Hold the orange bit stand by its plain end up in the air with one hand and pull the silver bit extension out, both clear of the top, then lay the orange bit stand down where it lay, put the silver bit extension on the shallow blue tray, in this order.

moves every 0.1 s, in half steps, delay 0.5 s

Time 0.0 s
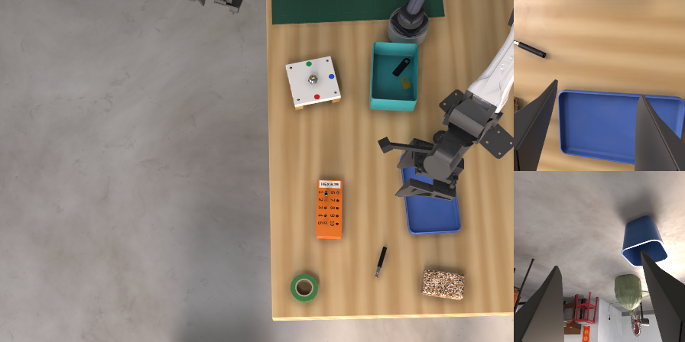C568 R451877506482592464596507472075 L552877390469592478515527595075

hold
R506496487496494500500 L498500501498512496500
R514490466490482497500 L493498503495528493500
R526480437483468496500 L487496505489552489500
R537470410474456495500 L484492502485570484500
R544464391467446494500 L482494503482586482500
R547462386465442493500 L479496502478596479500
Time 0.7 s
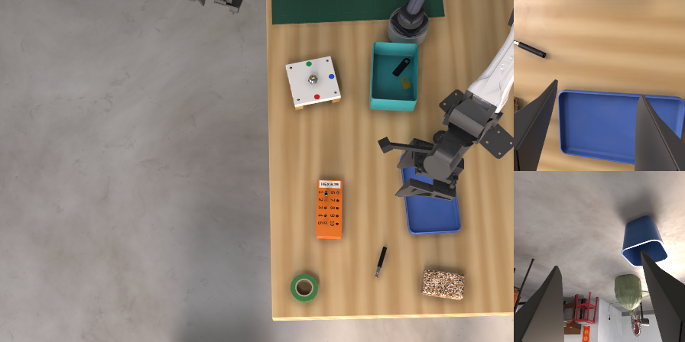C568 R451877505483592464596507472075 L552877390469593479517528595075

R548460384465440493500 L482498503478600479500
R551460382463440494500 L483498500480602478500
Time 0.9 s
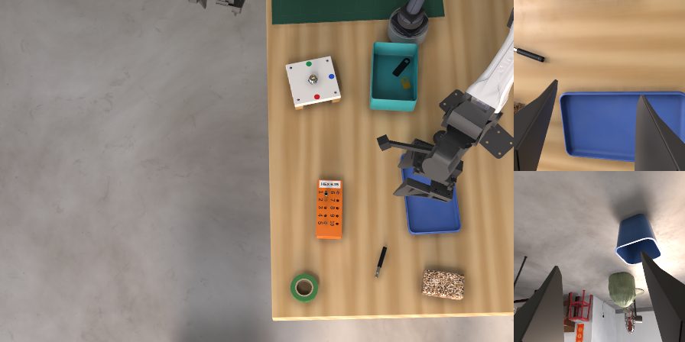C568 R453876501487590459598505480075 L552878390469593480531529590075

R556460382463440494500 L487502494480600478500
R557460384463440494500 L488504487481602480500
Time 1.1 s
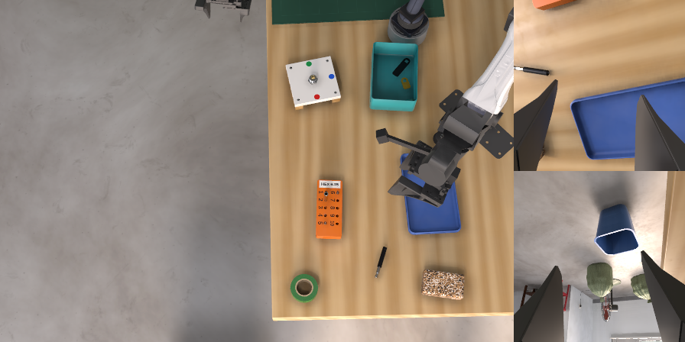C568 R458872492497586449600501497075 L550877390471594483556531577075

R553462392467444494500 L489506483482602482500
R549466402469450493500 L488508477482602483500
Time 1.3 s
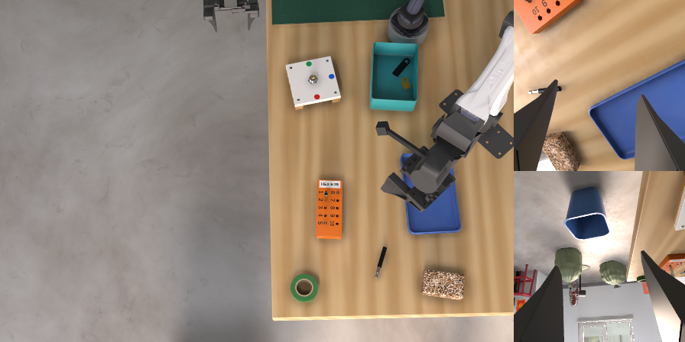C568 R462869481510580440599499516075 L548877391472595485579531552075

R542474423475460493500 L487510473485602484500
R532480442483470494500 L485510467485604484500
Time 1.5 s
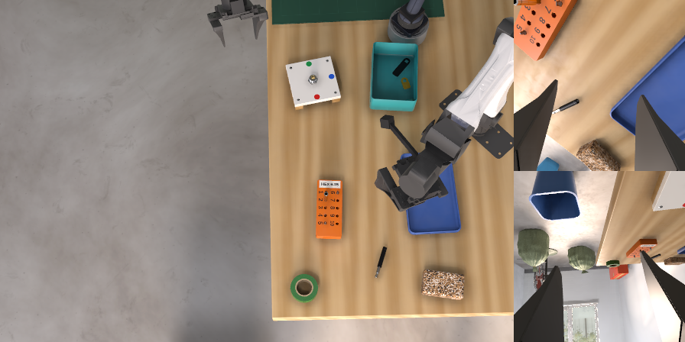C568 R468866471525572435594499534075 L547877391474596488594528522075

R521488461488480496500 L479512463485604484500
L473514461488604486500
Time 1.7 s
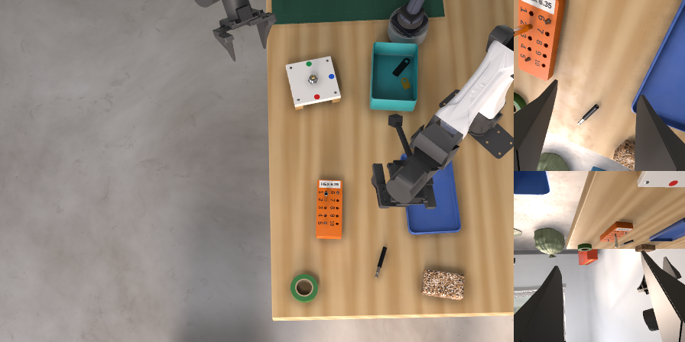C568 R473862461538564433586502551075 L546878389476597491597522488075

R505498491 L471518460488604487500
L466520460489604489500
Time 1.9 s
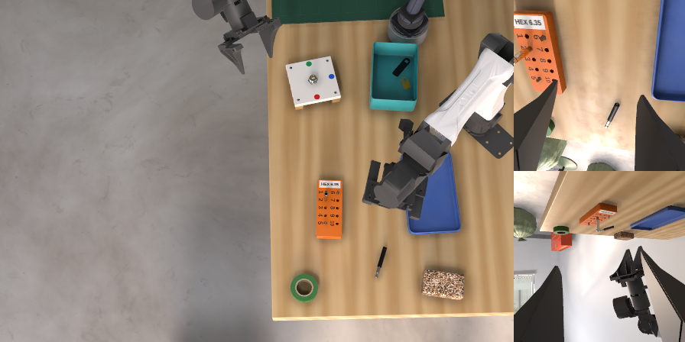C568 R477860454548558434578505562075 L545879387478597493588517456075

R504498494 L460522460492604490500
L453524459494604490500
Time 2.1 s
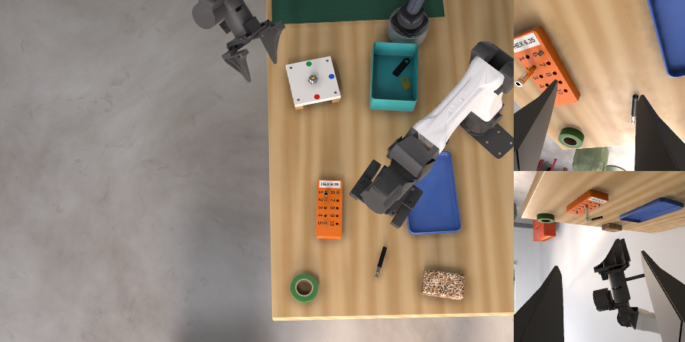C568 R479858450553555435574507567075 L544879384481598495569510428075

L447528461494606491500
L443530467495604493500
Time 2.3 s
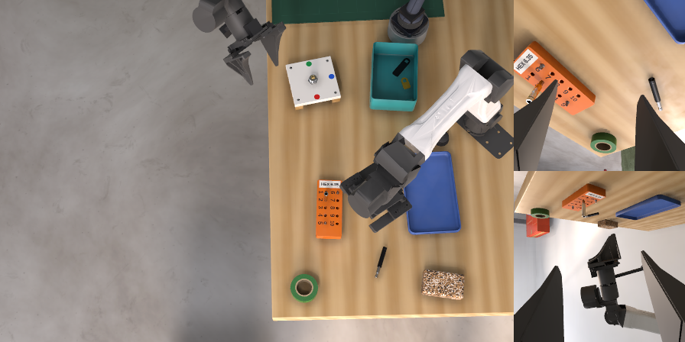C568 R479858450554554435574507567075 L541881380484599498542505409075

L439532473495604493500
L436534474497604493500
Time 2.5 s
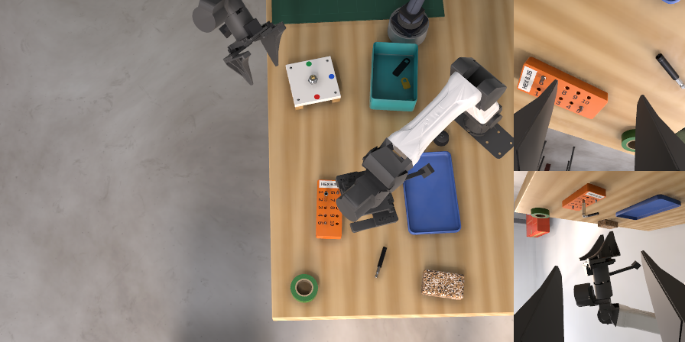C568 R479858450554554435574507567075 L538883376486599500510501400075

L435534479498600494500
L441532483498590496500
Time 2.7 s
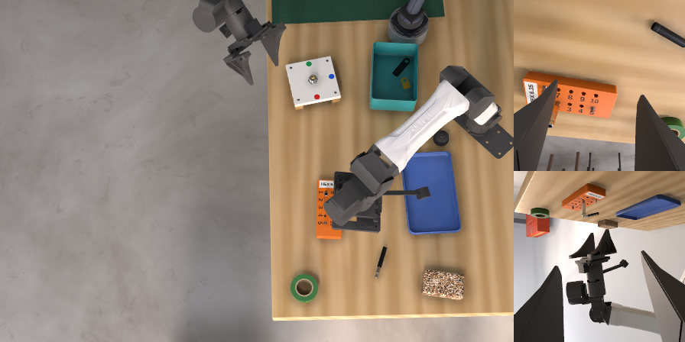C568 R479858450554554435574507567075 L533885372489599502475499403075

L452528489498572496500
L464522491498554496500
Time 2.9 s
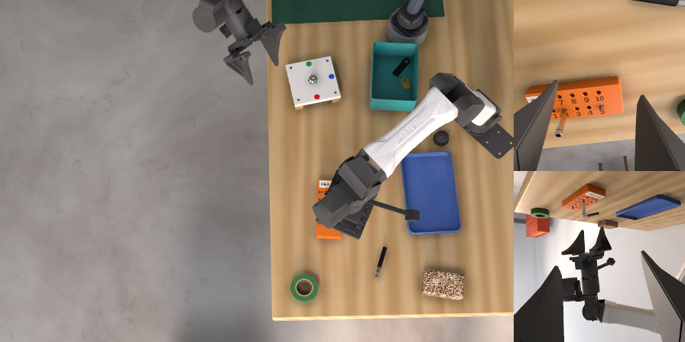C568 R479858450554554435574507567075 L528888369491600504445498417075

L476516495500534496500
hold
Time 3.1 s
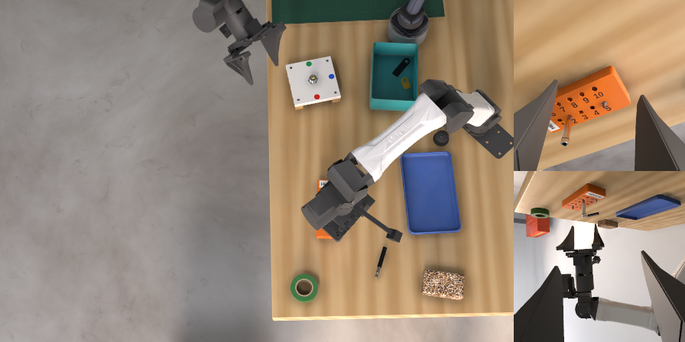C568 R479858450554554435574507567075 L522890367494600505420499440075

hold
hold
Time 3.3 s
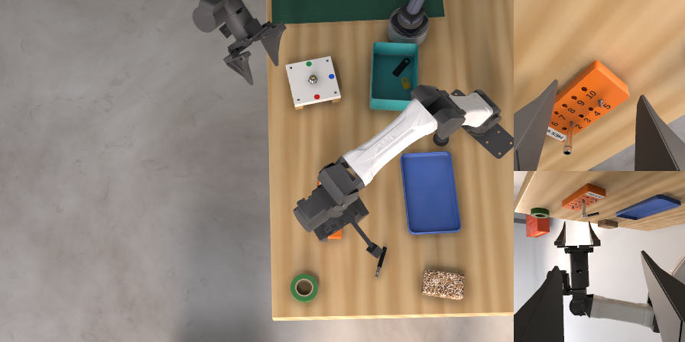C568 R479858450554554435574507567075 L517893366496600506408499461075

L498512512499510498500
L496520523499518498500
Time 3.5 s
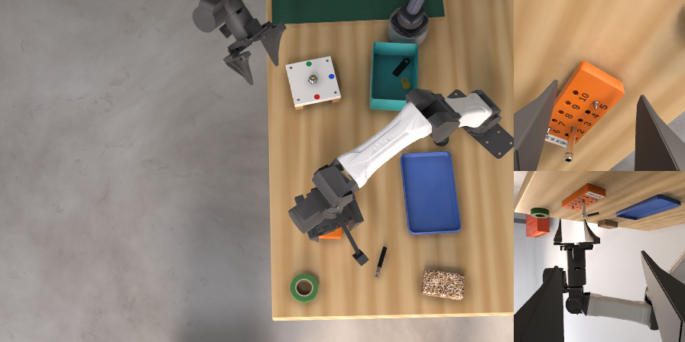C568 R479858450554554435574507567075 L515894365498600506404500473075

L500524532500522496500
L499516530499520498500
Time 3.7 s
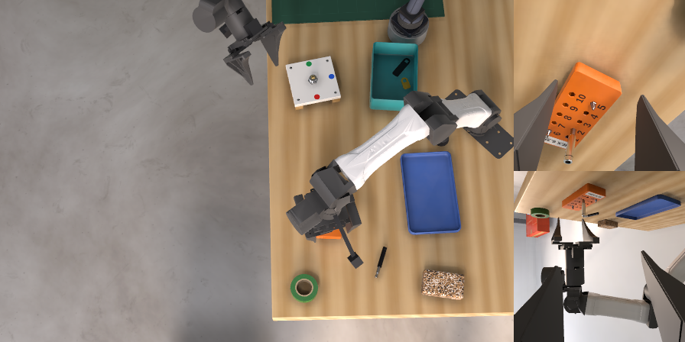C568 R479858450554554435574507567075 L514894365498600507403500474075

L498512522498516501500
L499514513496512502500
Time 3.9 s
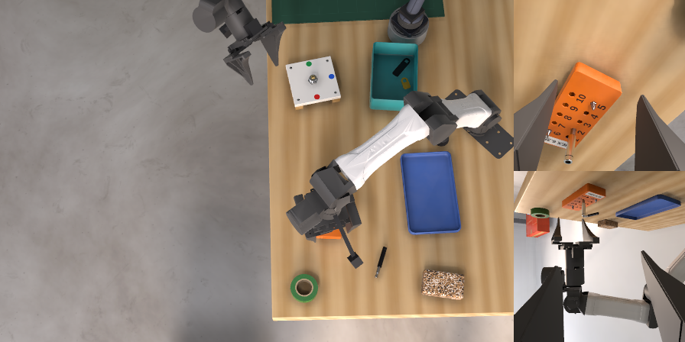C568 R479858450554554435574507567075 L514894365498600507403500476075

L500514506496506502500
L503510503501502502500
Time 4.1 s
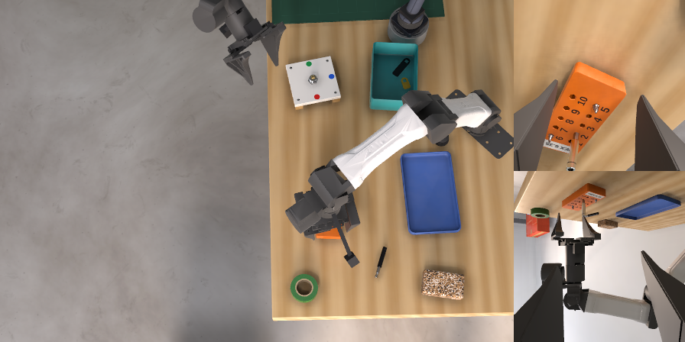C568 R479858450554554435574507567075 L514899369501600508402502482075

L510502503505496502500
L515496505512492504500
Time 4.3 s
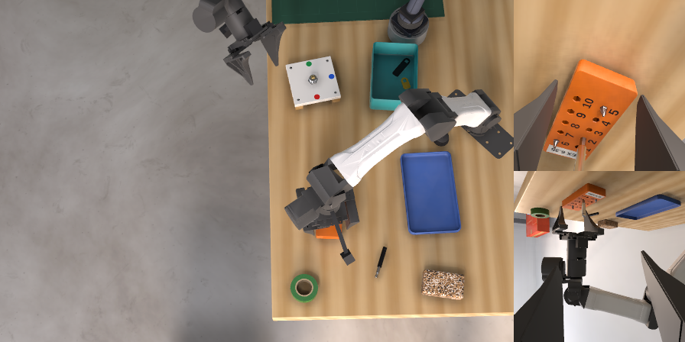C568 R479858450554554435573507567075 L514901371502600509401503487075

L528492504519484505500
L538490504524476505500
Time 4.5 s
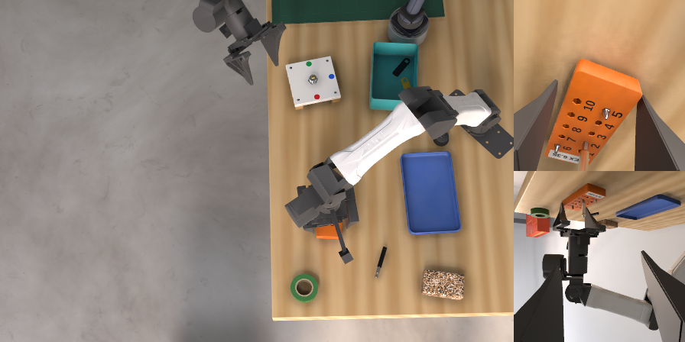C568 R479858450554554435573507567075 L515903372502600508401503488075

L541488505528472506500
L538488508532472509500
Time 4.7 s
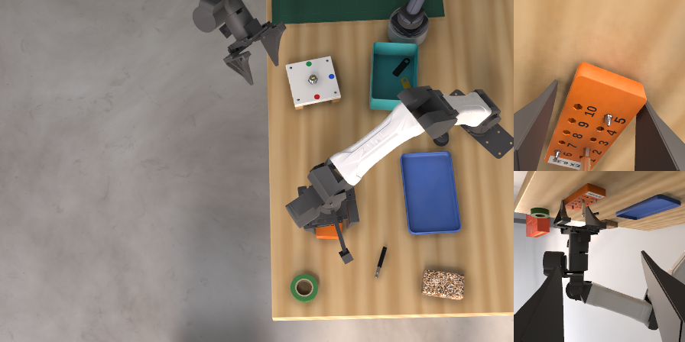C568 R479858450554554435573507567075 L515904372502600510401503488075

L536488509531472511500
L532488511529472512500
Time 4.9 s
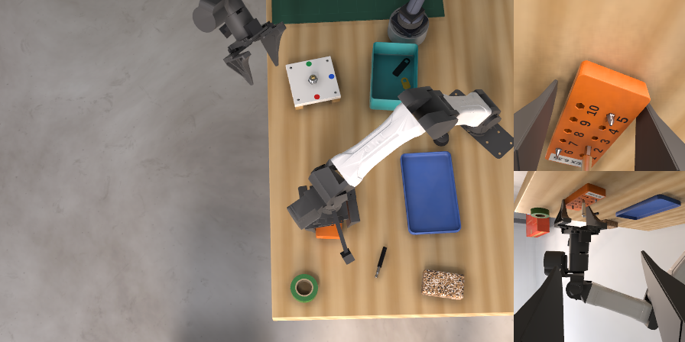C568 R479858450554554435573507567075 L517905372500599515401503484075

L529488512526476511500
L523488510522480511500
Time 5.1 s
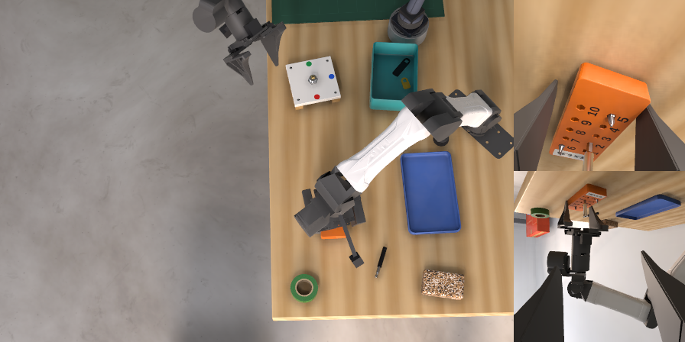C568 R479858450554554435573507567075 L520905373497597524403503476075

L518488508516484508500
L513488506511488506500
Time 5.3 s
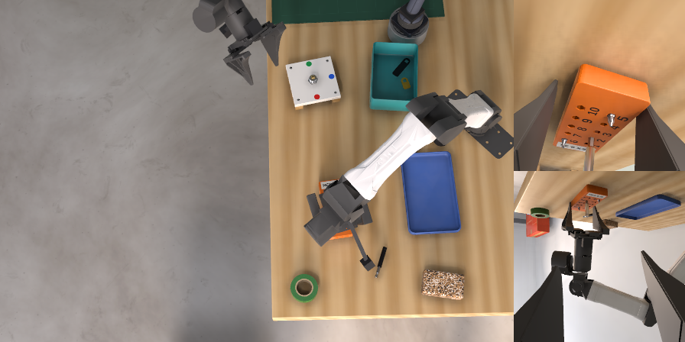C568 R479858450554554435573507567075 L523904373491594533405502469075

hold
hold
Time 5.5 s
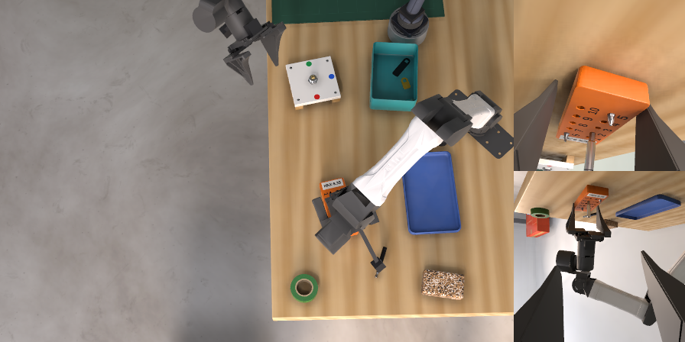C568 R479858450554554435573507567075 L525904374485590540408501462075

L505492502
hold
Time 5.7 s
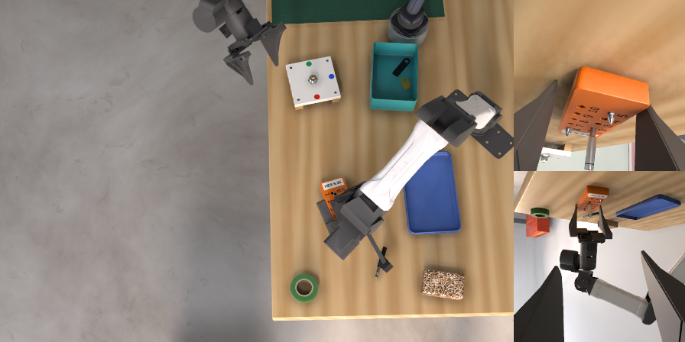C568 R479858450554554435573507567075 L527904375480588544410501457075

hold
L507492495499502498500
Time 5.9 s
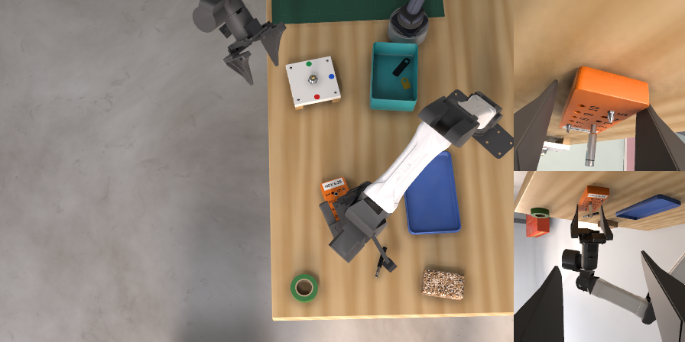C568 R479858450554554435573507567075 L527904375478586546410501456075

L510494492497508497500
L510496487497510497500
L507502484497510497500
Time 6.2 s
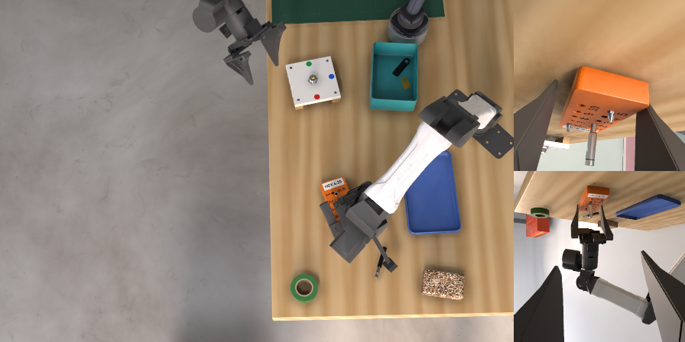C568 R479858449554554435573507567075 L527904375479586546410501456075

hold
hold
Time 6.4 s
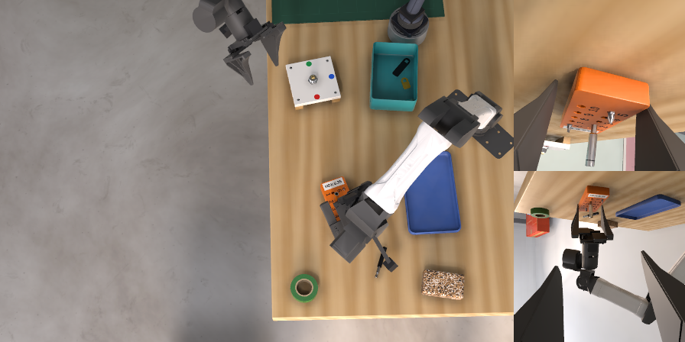C568 R479858449554554435573507567075 L528904375479586546410501456075

hold
L505506496501500497460
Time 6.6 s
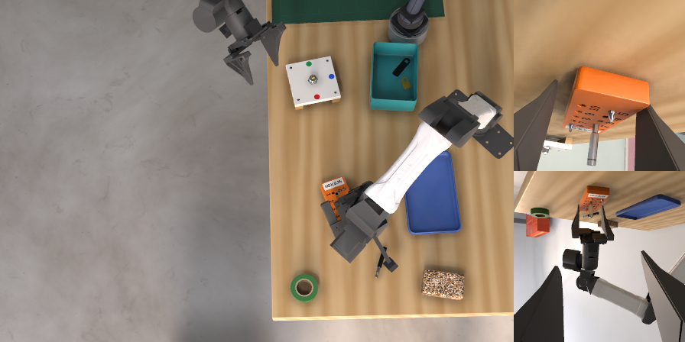C568 R479858449554554435573507567075 L529904375481587546409502459075

L505506496501500497460
L505508496499502498460
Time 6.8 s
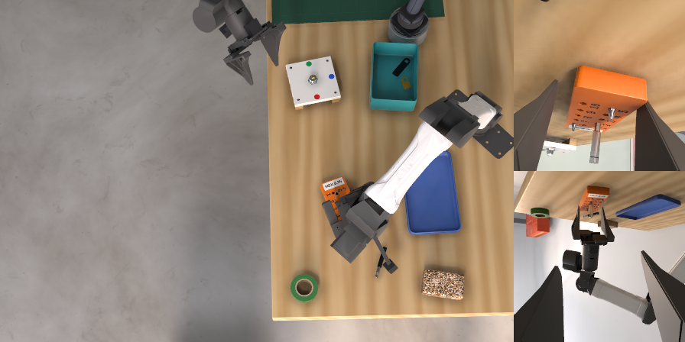C568 R479858449554554435573507567075 L529903374483587545408502461075

L505508496499502498490
L505504496501500497490
L502480499502494499490
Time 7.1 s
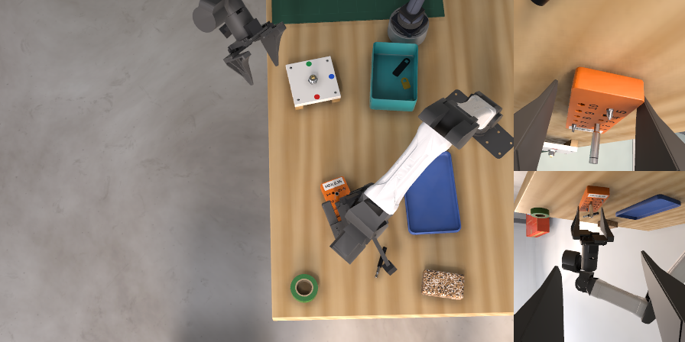C568 R479858449554554435573507567075 L529903374483587545408502461075

L496452506502488504500
L487428516503480507500
